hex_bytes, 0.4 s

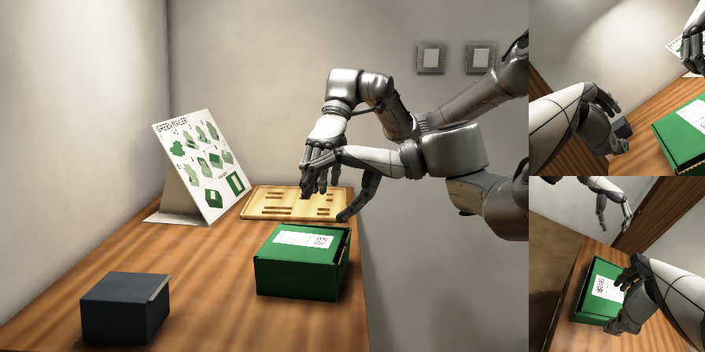R 135 289 1210, -2 100 -2, -52 -3 -85, 68, tips 12 9 134, 25 93 136, 6 93 136, -12 93 131. L 105 261 955, -56 82 14, 79 58 -19, 53, tips 13 -16 134, 25 -86 135, 6 -86 135, -11 -86 132. Base. Camera 463, 0 22 98, 100 1 0

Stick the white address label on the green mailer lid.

66847C6F07677D6C0F0967E57507F58018958028018BC7FA7FF8AD8028008008008008008002CC7E38AB7F58017558018017538017FF756801800800800
